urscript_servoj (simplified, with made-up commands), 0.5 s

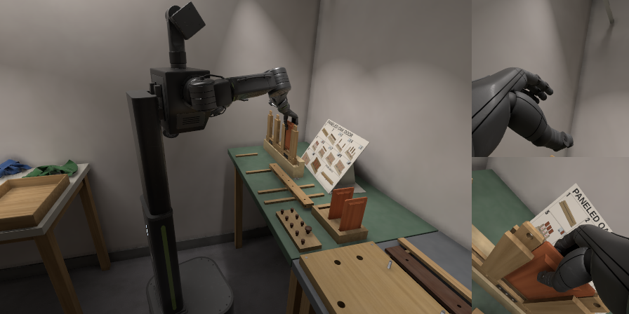R joints 97 5 -119 67 70 -57 83, 650 1 249, -2 0 -100, 99 -14 -2, 8, tips 13 28 104, 17 49 105, 3 49 105, -11 47 102, -24 45 92. L joints -3 32 -15 137 127 45 -64, 500 221 415, 95 -29 -12, -29 -66 -69, 62, tips 13 -2 104, 18 -77 105, 3 -77 106, -11 -78 102, -23 -78 91. Torso joints 923. Base. Camera -250 -1015 640, 44 80 -39, 87 -48 0
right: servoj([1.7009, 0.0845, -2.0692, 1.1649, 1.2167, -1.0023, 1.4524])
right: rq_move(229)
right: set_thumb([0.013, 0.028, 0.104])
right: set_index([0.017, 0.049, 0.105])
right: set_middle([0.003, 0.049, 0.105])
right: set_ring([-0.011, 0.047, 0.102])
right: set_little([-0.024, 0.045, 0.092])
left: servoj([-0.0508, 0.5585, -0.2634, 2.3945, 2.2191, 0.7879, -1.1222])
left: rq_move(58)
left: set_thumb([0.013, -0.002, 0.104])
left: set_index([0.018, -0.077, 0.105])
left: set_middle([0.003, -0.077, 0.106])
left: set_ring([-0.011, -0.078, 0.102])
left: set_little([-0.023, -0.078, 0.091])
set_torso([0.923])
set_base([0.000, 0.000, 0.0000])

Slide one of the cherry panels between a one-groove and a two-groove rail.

right: servoj([1.6338, 0.0781, -2.0596, 1.1353, 1.1531, -0.9862, 1.4704])
right: rq_move(255)
right: set_thumb([0.010, 0.044, 0.099])
right: set_index([0.017, 0.039, 0.101])
right: set_middle([0.004, 0.045, 0.104])
right: set_ring([-0.010, 0.047, 0.102])
right: set_little([-0.023, 0.044, 0.091])
left: servoj([-0.0540, 0.5567, -0.2630, 2.3924, 2.2125, 0.7841, -1.1175])
left: set_middle([0.003, -0.077, 0.105])
left: set_little([-0.023, -0.079, 0.091])
set_torso([0.924])
set_base([0.000, 0.000, -0.0006])
